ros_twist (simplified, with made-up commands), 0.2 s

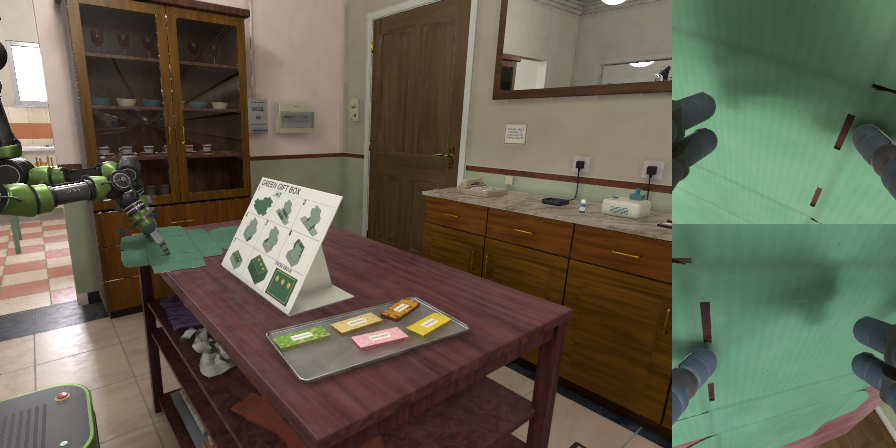R 495 -66 35, 42 37 -83, -21 93 31, 80, tips 0 -49 146, 12 48 147, -12 48 147. L 497 100 37, 20 -35 -91, 5 94 -35, 80, tips 0 50 145, 12 -47 147, -12 -47 147. Base. Camera 252 -1503 431, 54 81 -24, 84 -55 1

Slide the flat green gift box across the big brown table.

right_twist: {linear: {x: -0.038, y: -0.001, z: -0.001}, angular: {x: 0.00, y: 0.01, z: -0.03}}
right_gripper: {position: 0.080}
right_thumb: {thumb_x: 0.000, thumb_y: 0.000, thumb_z: 0.000}
right_index: {index_x: 0.000, index_y: 0.000, index_z: 0.000}
right_middle: {middle_x: 0.000, middle_y: 0.000, middle_z: 0.000}
left_twist: {linear: {x: -0.034, y: 0.000, z: 0.000}, angular: {x: -0.02, y: 0.02, z: -0.04}}
left_gripper: {position: 0.082}
left_thumb: {thumb_x: 0.000, thumb_y: 0.000, thumb_z: 0.000}
left_index: {index_x: 0.000, index_y: 0.000, index_z: 0.000}
left_middle: {middle_x: 0.000, middle_y: 0.000, middle_z: 0.000}
cmd_vel: {linear: {x: 0.000, y: 0.000}, angular: {z: 0.00}}
